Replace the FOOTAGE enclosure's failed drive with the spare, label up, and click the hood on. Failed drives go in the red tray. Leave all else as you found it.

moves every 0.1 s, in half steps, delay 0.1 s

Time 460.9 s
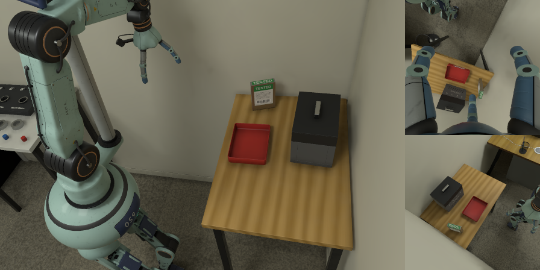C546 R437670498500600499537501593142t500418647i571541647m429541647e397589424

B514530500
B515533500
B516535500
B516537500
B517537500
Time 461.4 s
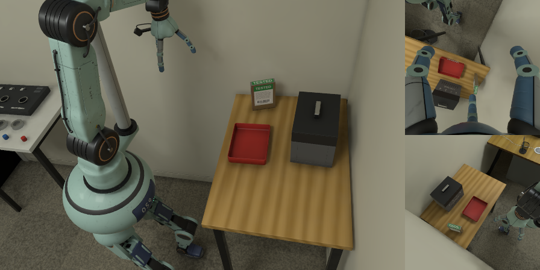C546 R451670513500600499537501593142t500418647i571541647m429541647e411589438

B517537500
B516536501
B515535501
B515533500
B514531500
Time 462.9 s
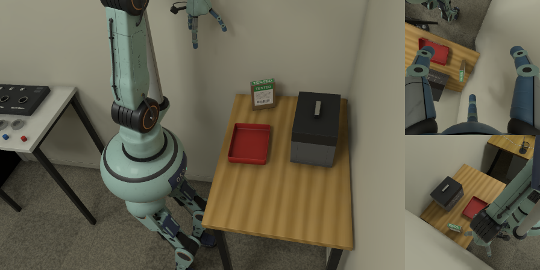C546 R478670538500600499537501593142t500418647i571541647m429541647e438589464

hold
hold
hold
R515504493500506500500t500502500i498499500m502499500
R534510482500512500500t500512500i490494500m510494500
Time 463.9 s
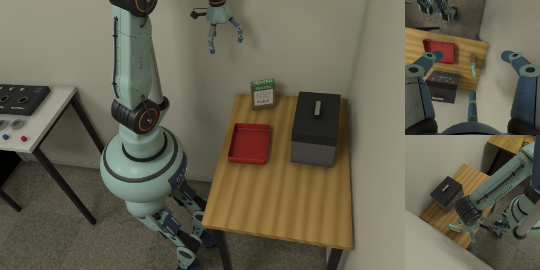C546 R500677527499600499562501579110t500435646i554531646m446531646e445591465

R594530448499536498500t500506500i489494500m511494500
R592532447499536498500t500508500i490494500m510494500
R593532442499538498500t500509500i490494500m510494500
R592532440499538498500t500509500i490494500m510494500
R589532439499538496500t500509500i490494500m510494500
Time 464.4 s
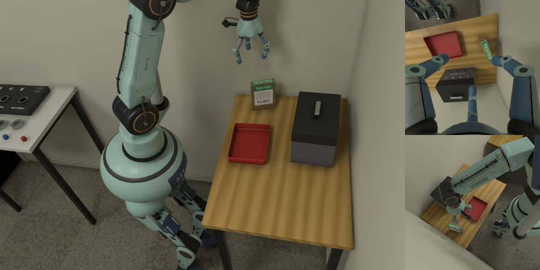C546 R525685511499600500585501553078t500447646i538522647m462522647e457595466

R587534438499540496500t500508500i490494500m510494500
R583534439501538497500t500512500i490494500m510494500
R581534438501538497500t500512500i494497500m506497500
R578532436499538498500t500512500i496497500m504497500
R577532433499538498500t500512500i497498500m503498500
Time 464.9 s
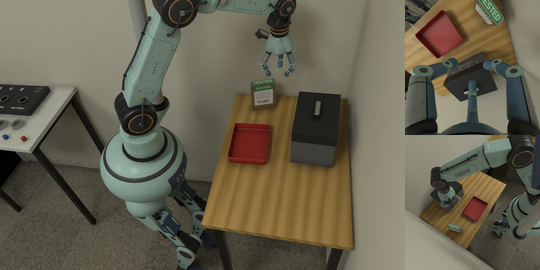C546 R547695494499600500598501519049t500464647i526515647m474515647e472603464

R574534431499538498500t500503499i494496498m506496498
R570534433499538498500t500513496i480489492m520489492
R568534431499538498500t500505499i494497498m506497498
R564532433499538498500t500515495i485492493m515492493
R561530436499536498500t500497502i510506504m489506504
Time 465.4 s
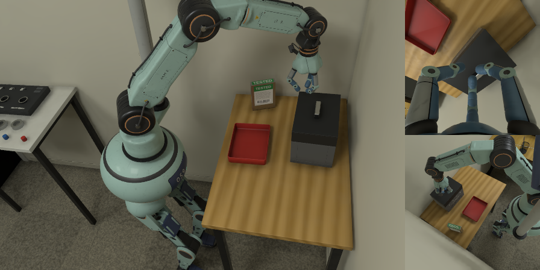C546 R566704475500600500598500482018t500478644i513508642m487508642e486614459

R546524449500526500500
R529516467500516500500m488507505
R514506485499508498500m495503502
hold
R498500501
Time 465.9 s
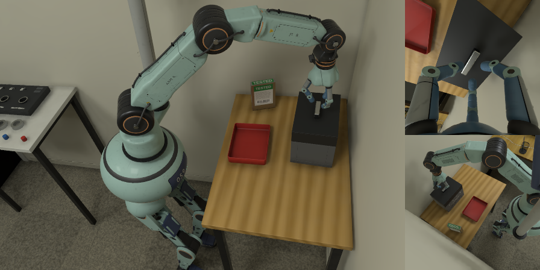C546 R573707467500600500595500468038t500473646i523513646m477514647e491619456

hold
hold
hold
hold
R499512498
R499528498
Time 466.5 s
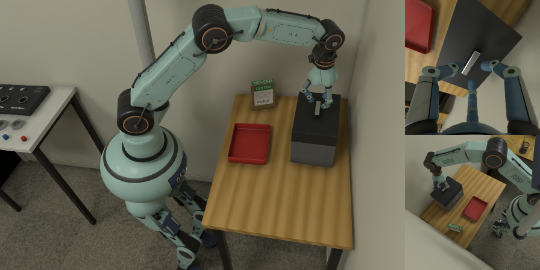C546 R573708467500600500595500469038t500473646i523514646m477514647e491619456

R499542498
R499546498
R499538498
R500522500
R500512500
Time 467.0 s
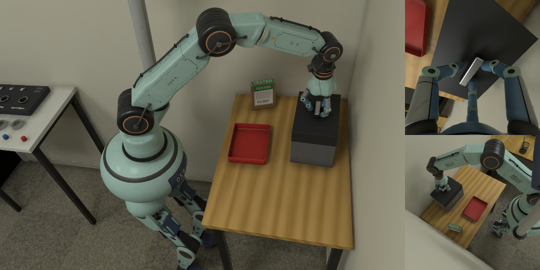C546 R573718466500600500595500469038t500473646i523514646m477514647e493622456

hold
hold
Rt500511500i491494500m510494500
hold
Rt500511500i490494500m511494500
Rt500504498i494497497m506496497
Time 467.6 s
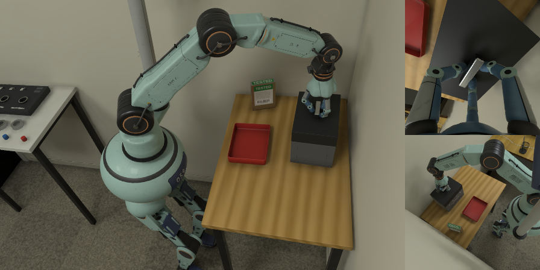C546 R573718466500600500595500469023t500481647i517510647m483510647e493622456

Rt500517490i480488486m521488486
Rt500527481i469481473m532480472
Rt500530479i471479472m530479471
Rt500531479i477479478m523479478
Rt500530481i478478479m522478479
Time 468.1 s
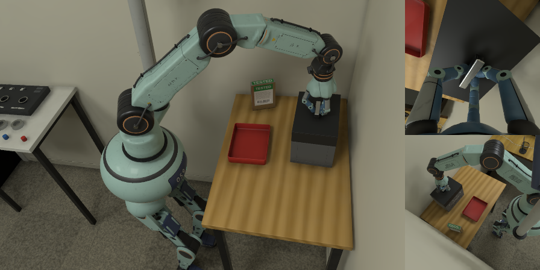C546 R573719466500600500595500469009t500483645i506508642m494508642e494623456

Ri479477479
Rm521477479
hold
R498498501
R494494502t500531480i480477479m520477479
R491488503
R491478503t500533476i481476479m519476479
R494472502t500532479
R500448500i482476480m518476480
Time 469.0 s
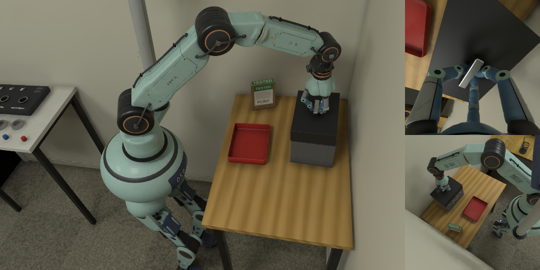C546 R572716467500600500595500469009t500483645i506508642m494508643e492620456

R502424499
R497404497t500532478i483475480m517476480
R492396490498496501500
R479422463498484501500i484475481m516476481
R464452436500472500500
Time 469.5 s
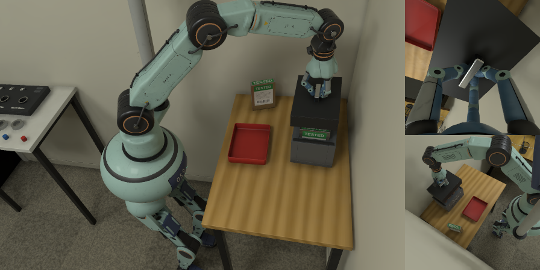C546 R570694465500600500596499472009t500482645i506508642m494508643e485612454

R455484422501466502500i485475482m515476482
R454504416499462503500
R454516416498462501500t500533477i486474482m514475482
R454518418500462500500
R451518415500462500500i487474483m513475483
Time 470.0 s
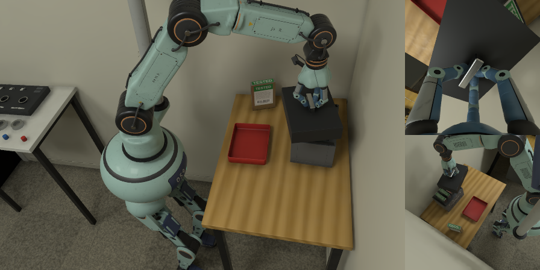C546 R558693444500600500600500505008t500482645i506507642m494507643e474604445

R451520415498462501500
R451526415498462501500i488474483m512475483
R454534418498464501500
R455548420498464501500t500534476i489474484m511474484
R457562426498466501500
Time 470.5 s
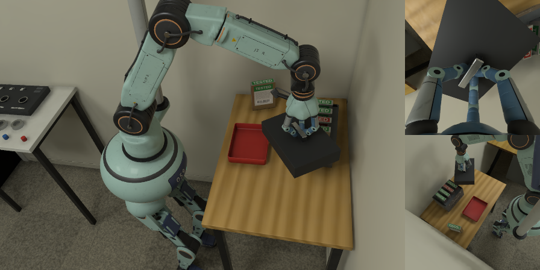C546 R545701421501600500592499539008t500482645i506507642m494507643e468600437

R465578440498472501500
R475592458498480501500
R488600477499490503500
R494606489499496503500
R499606498
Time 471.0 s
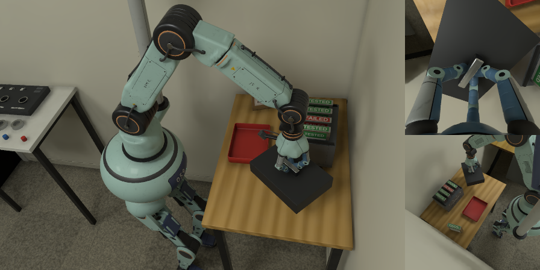C546 R537725409500600500583500556008t500481646i506507642m494507643e476608430

R498602501499500498500
R499584503
R500564500
R500540500
R500526500t500535475i490474485m511475485
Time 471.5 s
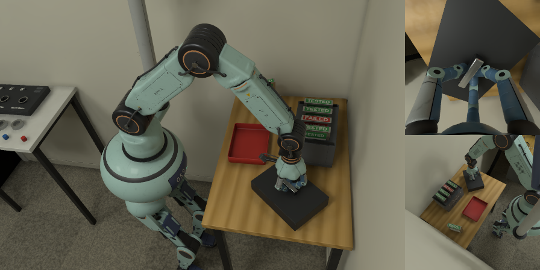C546 R537748409500600500583500557008t500481646i506507642m494507643e486618427

hold
R501502502
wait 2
Rt500520489i494486493m506486493
Rt500501500i499500500m501500500
Rt500498500i502501500m498501500
R500502500t500496500i503502500m497502500
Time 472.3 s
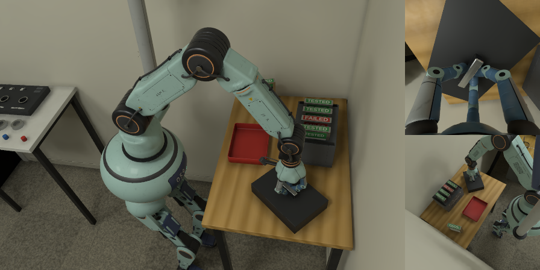C546 R537750409500600500583500556011t500480646i506508643m493508643e487619426

R500500500t500491500i513505501m487506501
Rt500489501i517507503m483507503
Rt500489501i514505503m486505503
Rt500492501m493502502
hold
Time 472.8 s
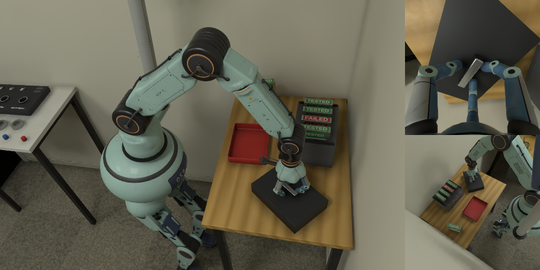C546 R537750409500600500583500556041t500468646i523514645m477514646e487619427

R500500500i501500501
Ri501500501
Rt500500501
Rt500504500
R500490500t500505500
R500474500t500506498i493496498m506496498
R501448502t500517493i478487489m521487489
R502422506500498500500t500502500i501500500m498500500
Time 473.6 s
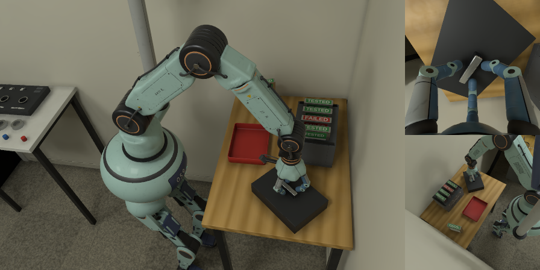C546 R537744409500600500583500556026t500475644i516510644m483510644e484615428

R508408516500494500500t500497502
R516404530501490502500m488507505
R529418549501484502500
R540438565500478500500
R549458579500474500500
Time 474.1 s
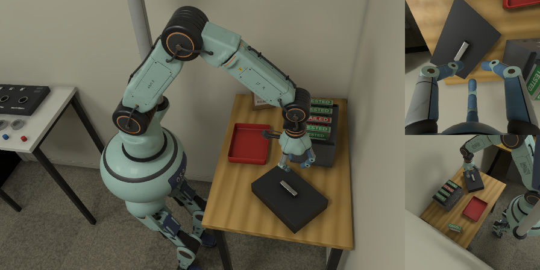C546 R543721419500600499575500566040t500472646i524514646m476514646e476606435

R552476586501470502500
R552488588500470500500
R553492590502470499500
R552494588502470499500
R552494588502470499500
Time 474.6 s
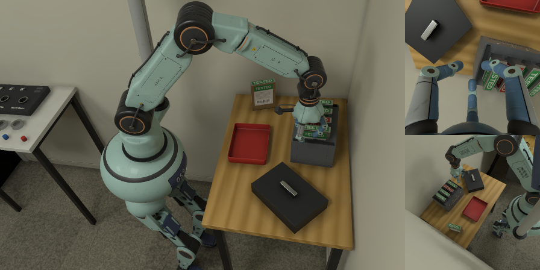C546 R558717442500600500554500584040t500472646i524514646m476514646e483611445

R553492590500470500500
R549494585500470500500
R539496567502476499500
R528498546502484499500
R514498523
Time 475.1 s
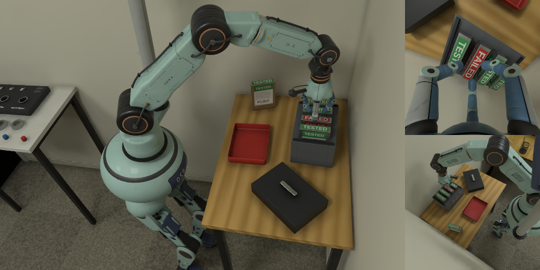C546 R570715462499600500532501595040t500472646i524514646m476514646e491619454

R505498509501498497500
R501500502
R499500498500500500500
R499500498
hold
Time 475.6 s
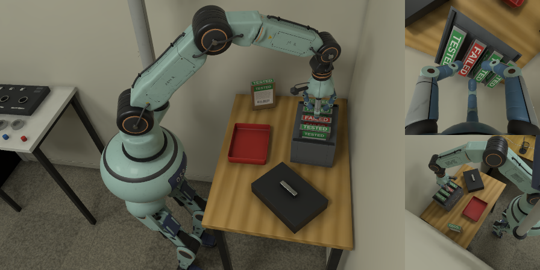C546 R571715463500600500532500595040t500472646i524514646m476514646e491619454

hold
R500510500
R499524498
R499534498
R500536500500498500500
R498530501
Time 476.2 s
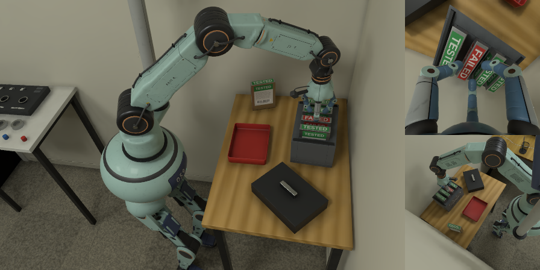C546 R570720463500600500531500595040t500472646i524514646m476514646e493621454

R498520501
R500516500
R500514500
hold
R500504500i501501500
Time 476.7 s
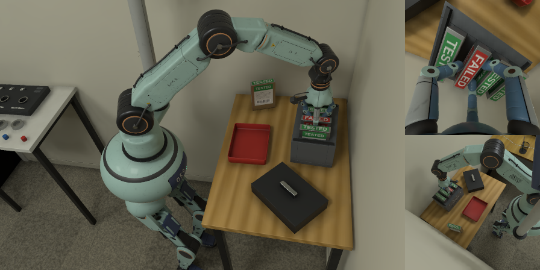C546 R570725463500600500531500595039t500472646i524513646m475514646e494623454

Rt500505500i496498500m505498500
Rt500505499i494497498m506497498
Rt500517493i478488489m522488489
Rt500527485i466481477m532481477
Rt500531482i468479475m531479476
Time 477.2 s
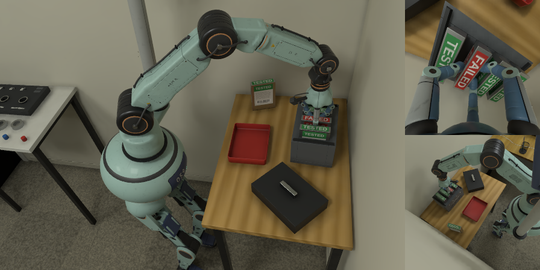C546 R570726463500600500531500595020t500475646i509511641m491511641e494623454

Rt500534480i479478482m520479483
Ri486478486m515479487
Rt500533481m514478486
Ri486477485m514477486
R500498500i487476485m513477486
R500488500
R500470500t500534480i488476485m511476486
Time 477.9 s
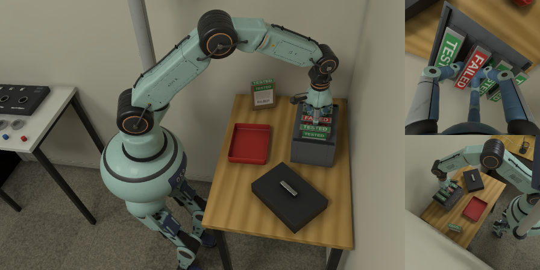C546 R570725463500600500531500595017t500475646i506510641m494511641e494623454

R500436500i489475485
R500406500t500534479i490475486m510476486
R500390500t500535479m509475487
R497388499i491475486m508475487
R497388499i492475487
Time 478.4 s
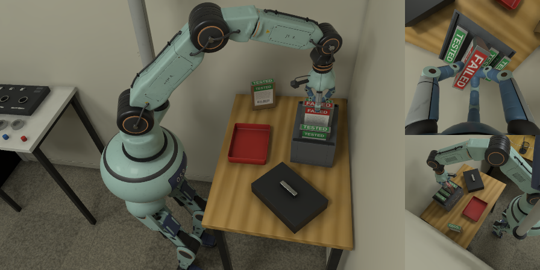C546 R570702463500600500531500595016t500474646i506510641m494510641e487615454

R496386499t500535478i493474487m507475488
R478398505
R456416508500496500500t500536478i494474488m505475489
R427454514500494500500i495474488m504475489
R403492519501492502500
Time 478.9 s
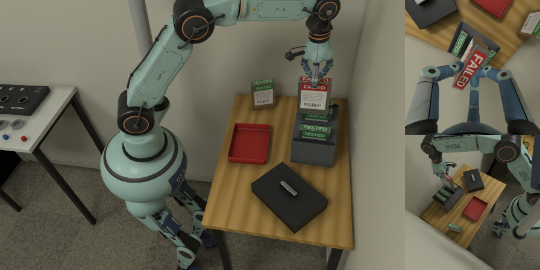C546 R561679465501600500529500596016t500473646i506509641m493509641e475605453

R393514520501490502500
R395522520500490500500
R397524519498492501500
R397524521499492503500
R401530520501492502500t500537476m504475489
